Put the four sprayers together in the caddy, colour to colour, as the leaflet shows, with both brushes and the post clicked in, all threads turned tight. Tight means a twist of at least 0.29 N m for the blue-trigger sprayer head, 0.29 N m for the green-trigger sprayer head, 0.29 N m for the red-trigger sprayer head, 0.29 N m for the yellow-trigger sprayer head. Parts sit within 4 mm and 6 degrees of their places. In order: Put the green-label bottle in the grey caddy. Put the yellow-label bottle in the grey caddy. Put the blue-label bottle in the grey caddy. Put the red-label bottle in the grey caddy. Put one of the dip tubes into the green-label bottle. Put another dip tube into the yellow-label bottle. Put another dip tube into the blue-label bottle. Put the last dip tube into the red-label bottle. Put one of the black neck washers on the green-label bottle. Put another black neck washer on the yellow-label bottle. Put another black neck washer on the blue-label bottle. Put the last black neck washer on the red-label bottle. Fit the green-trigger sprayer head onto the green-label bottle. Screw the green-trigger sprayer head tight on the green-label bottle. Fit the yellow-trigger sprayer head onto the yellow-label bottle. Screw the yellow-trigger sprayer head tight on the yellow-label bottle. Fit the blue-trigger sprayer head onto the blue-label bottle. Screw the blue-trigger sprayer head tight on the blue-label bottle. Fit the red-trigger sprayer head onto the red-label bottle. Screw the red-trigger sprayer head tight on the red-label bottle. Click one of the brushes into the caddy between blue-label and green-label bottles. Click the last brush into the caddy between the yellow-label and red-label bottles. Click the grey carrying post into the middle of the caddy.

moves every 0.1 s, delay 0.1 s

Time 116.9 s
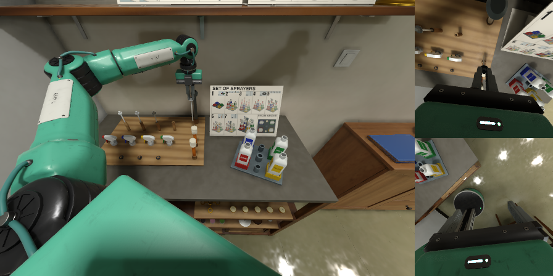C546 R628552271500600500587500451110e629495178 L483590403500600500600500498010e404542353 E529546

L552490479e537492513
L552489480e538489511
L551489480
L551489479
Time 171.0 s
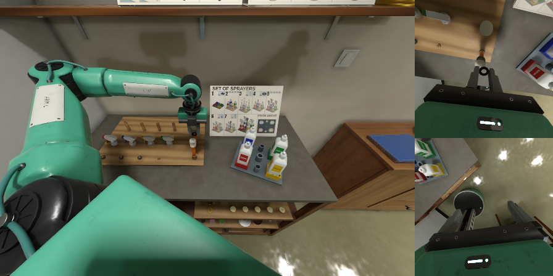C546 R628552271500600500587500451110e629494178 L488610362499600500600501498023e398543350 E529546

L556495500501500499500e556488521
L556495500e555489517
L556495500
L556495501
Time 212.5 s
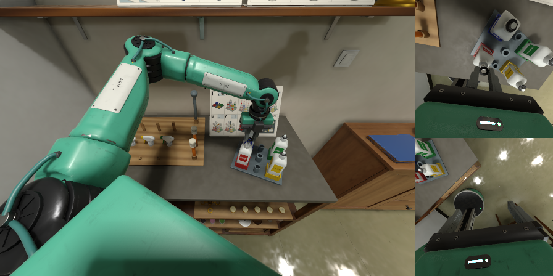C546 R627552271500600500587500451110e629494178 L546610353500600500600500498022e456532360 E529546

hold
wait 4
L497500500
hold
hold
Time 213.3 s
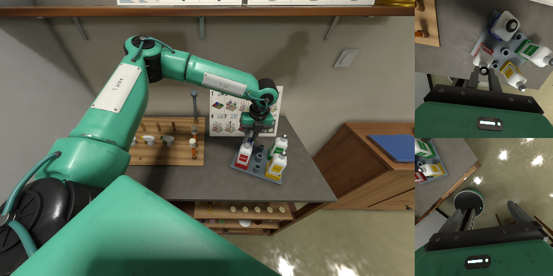C546 R627552271500600500587500451110e629494178 L545610353500600500600500498022e455532361 E529546

hold
L498506499
L497512499
L497512499
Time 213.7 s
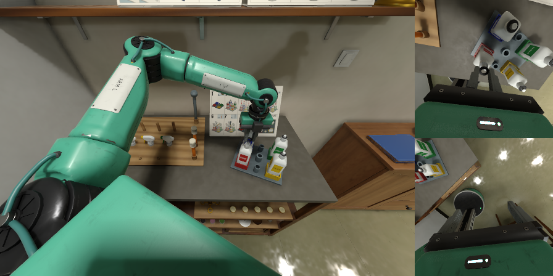C546 R627552271500600500587500451110e629494178 L545611353500600500600500498022e455533361 E529546

L498509500
L499507500
L499507499
hold
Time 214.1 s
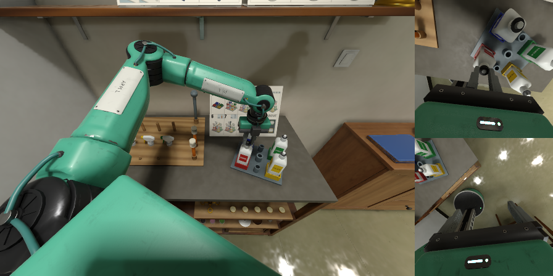C546 R627552271500600500587500451110e629494178 L545616353500600500600500498022e456535361 E529546

hold
hold
hold
L499499500500500500538
hold
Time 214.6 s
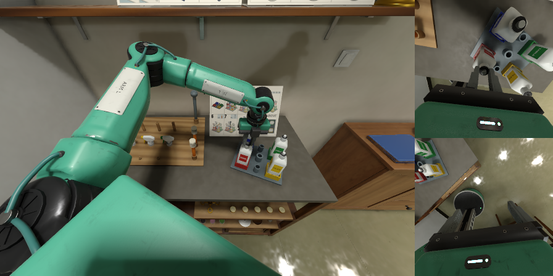C546 R627552271500600500587500451110e629494178 L545617353500600500600500498023e456536361 E529546

hold
hold
hold
hold
L498492499e501493498
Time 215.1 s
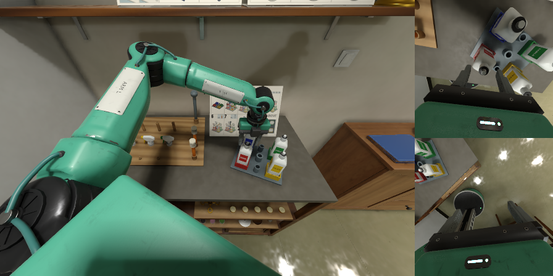C546 R627552271500600500587500451110e629494178 L545617353500600500600500498060e456536361 E529546

L496484500500499500500e497491498
L485477504500494500497e485489498
L472477509500488500500e472488498
L461484512500484500500
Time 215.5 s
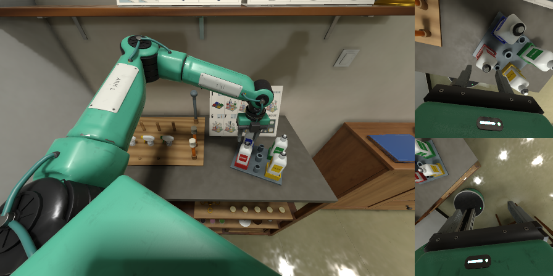C546 R627552271500600500587500451110e628494178 L541610354500600500600500504057e453532361 E529546

L456494514500481500497
L455501514500481500500
L455502514500480500500
L455502514500480500500
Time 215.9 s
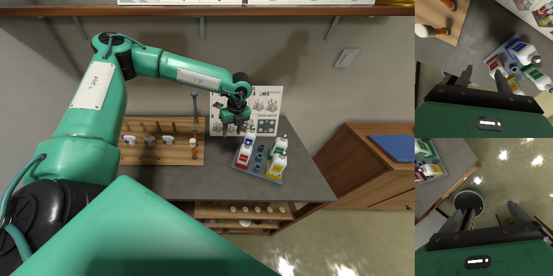C546 R627552271500600500587500451110e629494178 L524608360500600500595500530054e436530360 E529546

L455502514500481500496e460504492
L455502514500481500500e461503490
L456502514500481500500e463505489
L456503514500480501500e463507488
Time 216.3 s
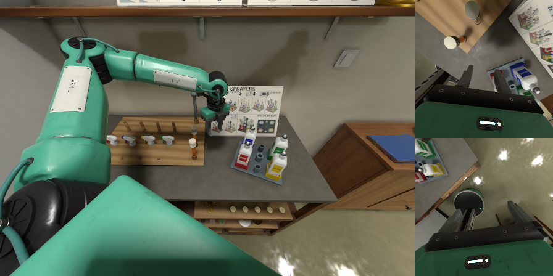C546 R627552271500600500587500451110e629494178 L506609366501600500583499555050e418532356 E529546

L456503514500481501496e465508487
L456503513500481500500e465509485
L455502514500481500500
L455503513500480500500
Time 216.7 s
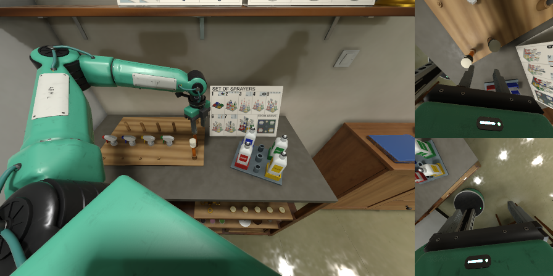C546 R628552271500600500587500451110e629494178 L488611372500600500565500576046e402535350 E529546

L455503514500480501500
L456506514500481501500
L456509514501481500500
L457515513501481500500e476513482
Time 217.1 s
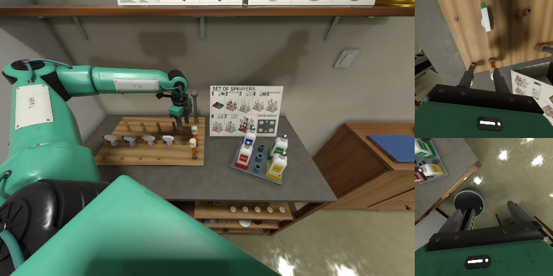C546 R628552271500600500587500451110e629494178 L469613378500600500540500591046e387541343 E529546

L457519513500481500500
L459521513500482500500e482518485
L462523512500483501500e483520486
L468525510500486501500e490514491
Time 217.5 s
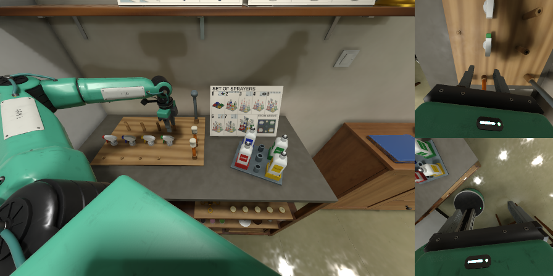C546 R628552271500600500587500451110e629494178 L452621384500600500515500599046e377548335 E529546

L476524507500489500500
L487518503501494500500
L496511500
hold
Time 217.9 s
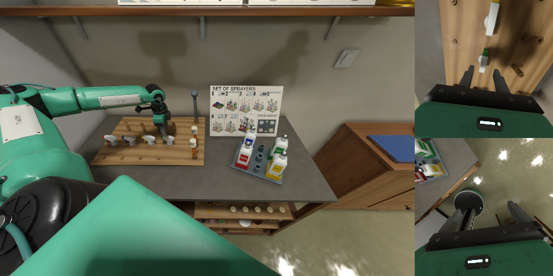C546 R628552271500600500587500451110e629494178 L444630387500600500502500600046e373553331 E529546

L501501499
hold
hold
hold
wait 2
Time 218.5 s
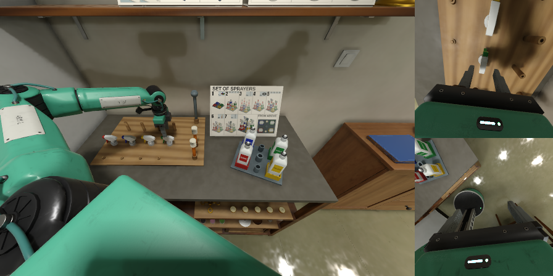C546 R628552271500600500587500451110e629494178 L444631387500600500502500600046e373553331 E529546

L501498498
hold
L501499499
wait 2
L501516498
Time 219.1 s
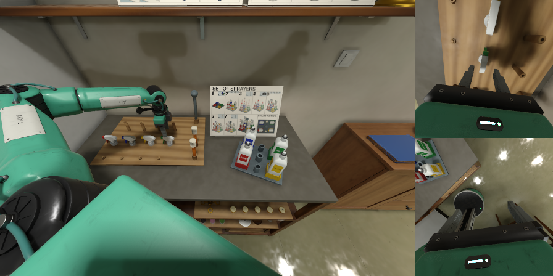C546 R628552271500600500587500451110e629494178 L444631387500600500502500600046e374553332 E529546

L502532498
L501537499
L500529500
L500516499
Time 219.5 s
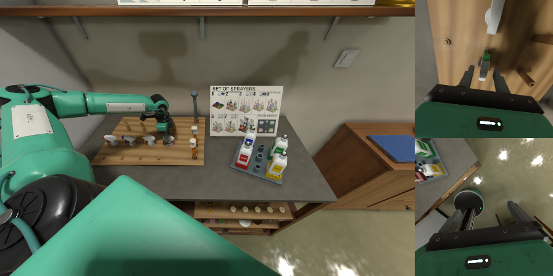C546 R628552271500600500587500451110e629494178 L445643387500600500502500600046e376554334 E529546

hold
L500499498
L500499498500500500460
L500499499500500500460
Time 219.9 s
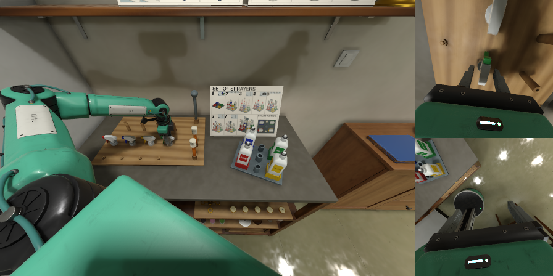C546 R628552271500600500587500451110e629494178 L445646387500600500502500600044e377555335 E529546

L500499500500500500467
hold
hold
hold
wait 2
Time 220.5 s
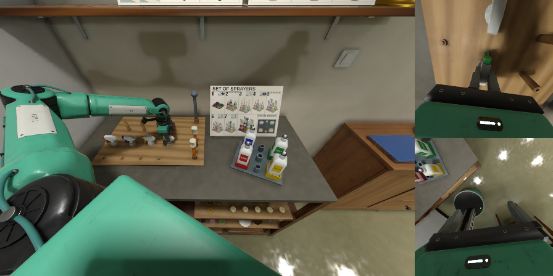C546 R628552271500600500587500451110e629494178 L445646387500600500502500600016e377555335 E529546

L500494499
L501487498500499500500
L506471497500496500500
L513457496500492500500
L520450496500489500500
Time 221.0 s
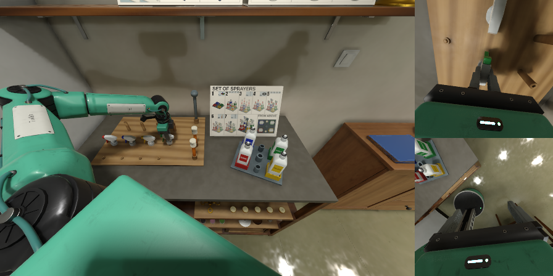C546 R628552271500600500587500451110e629494178 L446640386500600500499500600016e376554334 E529546

L524448495500487500500
L526447495500486500500
L526448495500484500500
L531453494500482500500
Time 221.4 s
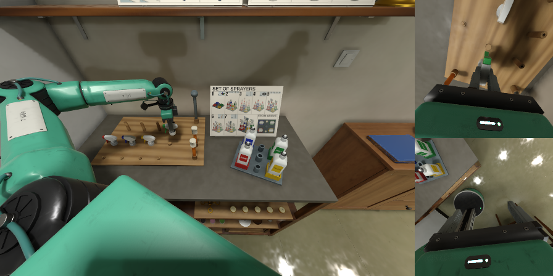C546 R628552271500600500587500451110e629494178 L455619385500600500482500598016e378550336 E529546

L538461492500478500500e525479519
L547472491500473500500
L553483491500469500500
L555492491500468500500
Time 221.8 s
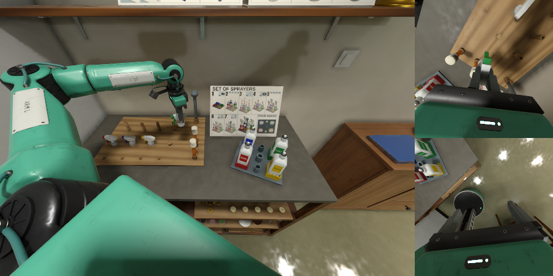C546 R628552271500600500587500451110e629494178 L471603383500600500452500587016e387543343 E529546

L556495491500468500500e546483524
L557496490500467500500e549483522
L557495489501467500500e552484520
L556495490501467500500e551487517
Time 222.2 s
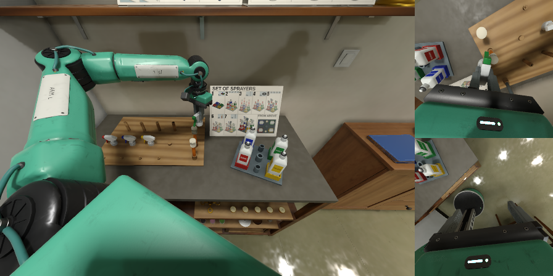C546 R628552271500600500587500451110e629494178 L494601379499600499417500556016e406536352 E529546

L555495490501467499500e552488514
L556496490501466499500e554489511
L555495490501467499500e555490508
L556496490500467499500e556491505
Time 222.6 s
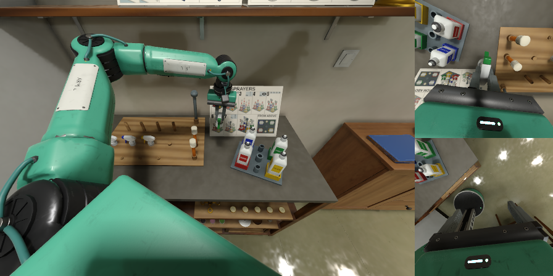C546 R627552271500600500587500451110e629494178 L517599375499600500401499512016e427530358 E529546

L556495490500467499500
L555496490500467500500
L556495490501467500500
L555495491501467500500
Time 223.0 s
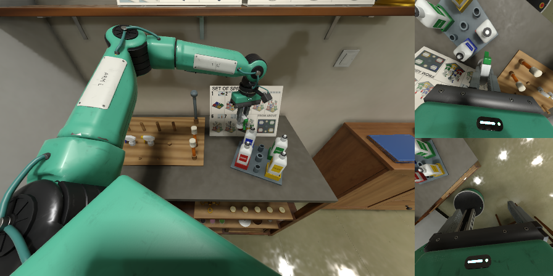C546 R627552271500600500587500451110e629494178 L541598371500600499406499465016e450526359 E529546

L554495491501467499500
L552496491501469499500
L550496491500470499500
L545496492500473499500
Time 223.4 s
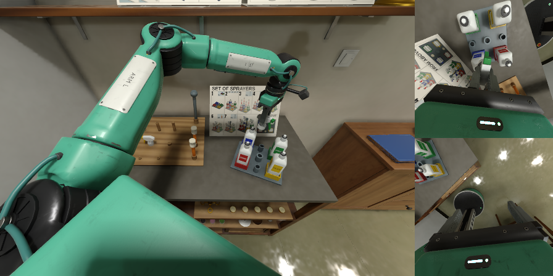C546 R627552271500600500587500451110e628494178 L564596368499600500432499426016e473525355 E529546

L539496493500476499500
L534497494501479499500
L530499495501481500500
L525504495501484500500
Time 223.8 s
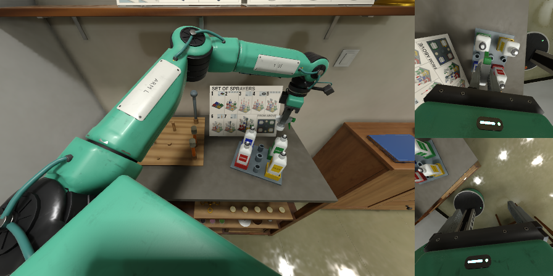C546 R627552271500600500587500451110e628494178 L581595365500600499462499407016e490527348 E529546

L520508496500488499500
L511512498500493499500
L502513499
L498509499
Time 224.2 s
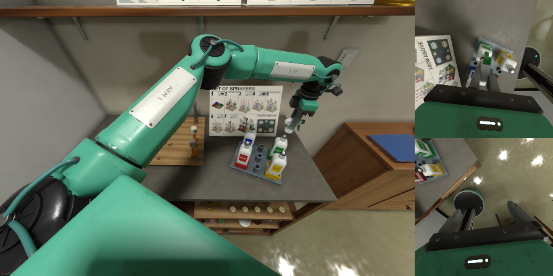C546 R627552271500600500587500451110e628494178 L590598364500600500480500402016e500530344 E529546

L497504499
hold
hold
hold
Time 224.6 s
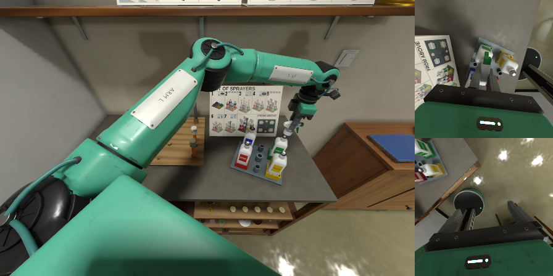C546 R627552271500600500587500451110e628494178 L590601364500600500480500402016e500532344 E529546

hold
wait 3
L497499500
hold
L497499500
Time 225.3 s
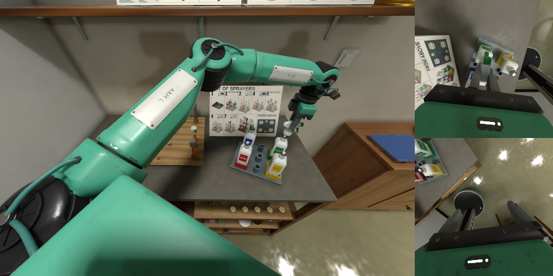C546 R627552271500600500587500451110e628494178 L590601364500600500480500402016e500532345 E529546

hold
hold
L498506500500491500500
L498514499500484500500
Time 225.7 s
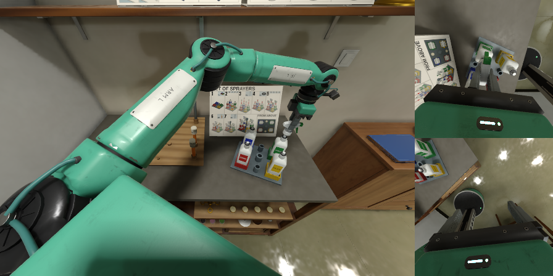C546 R627552271500600500587500451110e628494178 L590601364500600500481500402016e500531345 E529546

L498515499500488500500
L498511499
L498508500
L498507500
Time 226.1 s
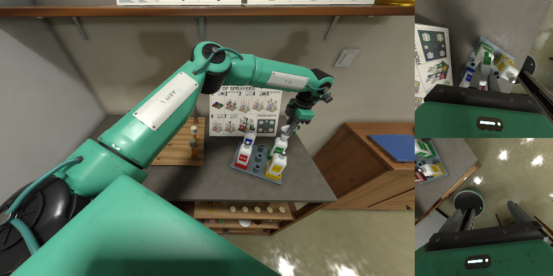C546 R627552271500600500587500451110e628494178 L590607364500600500495500400016e500534345 E529546

L499504499
L499501499
hold
hold
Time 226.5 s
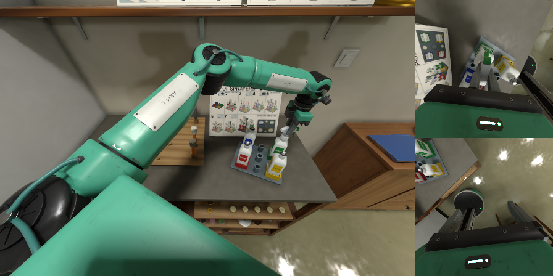C546 R627552271500600500587500451110e628494178 L590609364500600500495500400016e500535345 E529546

hold
L498501499500523500500
L498501499500547500500
L498501500500558500500
L498501500499559500500
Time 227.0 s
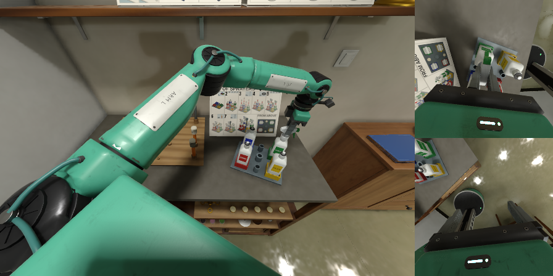C546 R627552271500600500587500451110e628494178 L590609364500600500464500407016e500536346 E529546

L498501499499560500500e502508501
L498501499500560500500
L498501499500560500500
L498501499500559501500
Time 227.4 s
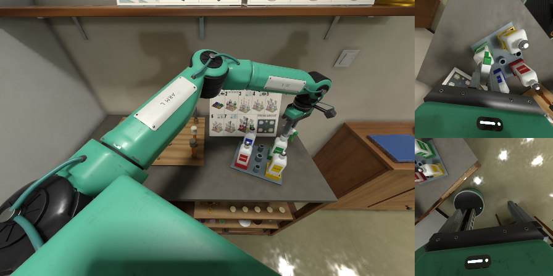C546 R627552271500600500587500451110e628494178 L590609364500600500406500465016e499538347 E529546

L498501499500560501500
L498501499500559501500
L497500499499559501500
L497500499499560501500
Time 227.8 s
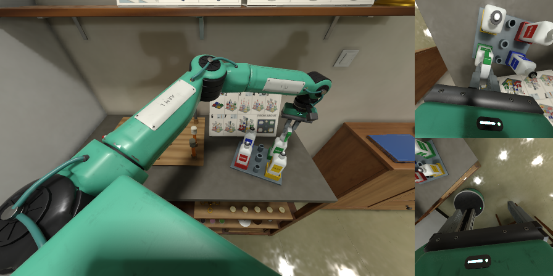C546 R627552271500600500587500451110e628494178 L590609364500600500411500546016e499541348 E529546

L497500499500559501500
L497500500500559501500
L497500500500560501500
L497500500500559501500
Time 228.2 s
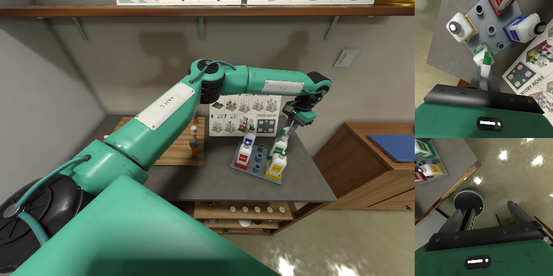C546 R627552271500600500587500451110e628494178 L590609364501600500476500597016e498544349 E529546

L497500500500559501500
L497500500500558501500
L497500500500558501500e504503498
L497500500500559501500
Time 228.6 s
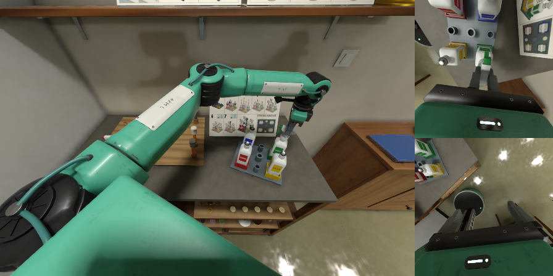C546 R627552271500600500587500451110e628494178 L590609364501600500557500582016e498546349 E529546

L497500500500559501500
L498500501500559501500
L498500501501559501500
L498500500501558501500
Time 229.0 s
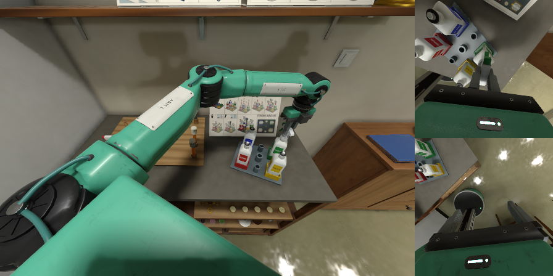C546 R627552271500600500587500451110e628494178 L590609364501600499599499512016e498548350 E529546

L498500500501559500500
L498500500500559500500
L498500500500558500500
L498500500500555500511
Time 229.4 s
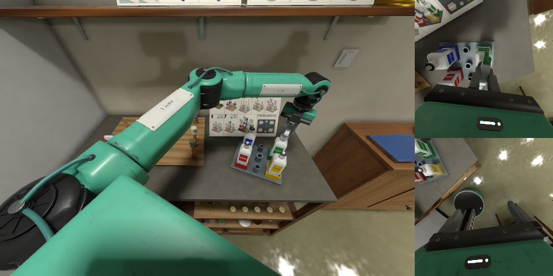C546 R627552271500600500587500451110e628494178 L590610364501600499575499434016e498549350 E529546

L498500499501536500500
hold
L499498499500502500500
L499498499500496500540
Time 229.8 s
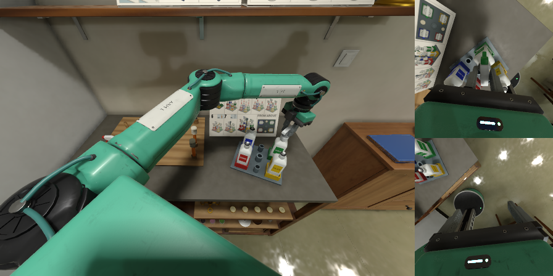C546 R627552271500600500587500451110e628494178 L590610364501600500532500405027e497550350 E529546

L499499499500476500540
L498499500500454500540e504497498
L498499500500441500526
L498498499500439500500
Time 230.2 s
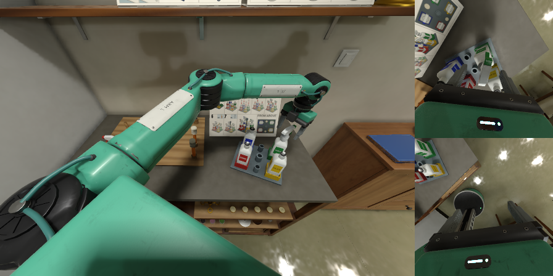C546 R627552271500600500587500451110e628494178 L590610364500600500560500420088e498550350 E529546

L498499499500439500500
L498499499501439500500
L499499499501440500500
L499499499500439500500
